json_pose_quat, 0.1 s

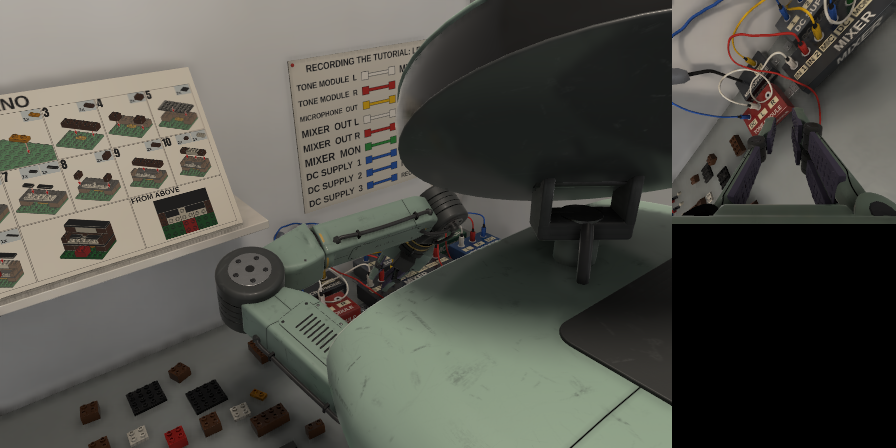R 701 -224 152, 60 11 -80, -55 -67 -50, 20. Base. Camera -19 294 706, 78 -45 -43, -53 -84 -8
{"arm": {"position": [0.701, -0.224, 0.152], "rotation": [0.177, -0.874, 0.367, -0.267], "gripper": 0.020}, "base": [0.000, 0.000, 0.000]}

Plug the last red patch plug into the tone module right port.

{"arm": {"position": [0.694, -0.209, 0.130], "rotation": [0.115, -0.882, 0.438, -0.135]}}
